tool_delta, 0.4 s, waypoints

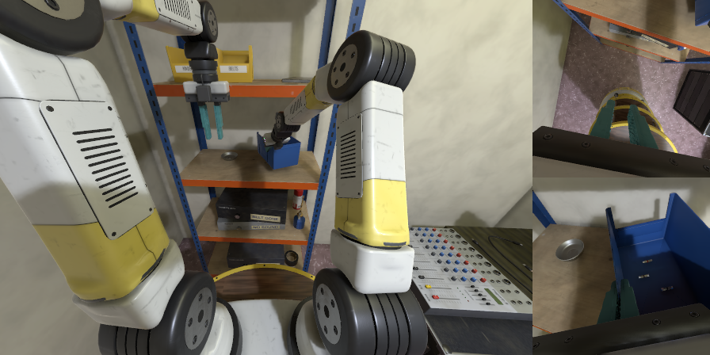R 12 345 834, -26 68 68, 92 -3 38, 3. L -159 174 533, 0 100 0, 100 0 1, 24. Camera 476, 0 52 85, 100 0 0

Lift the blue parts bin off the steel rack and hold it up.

R479467471509500490498 L500500500500500500500
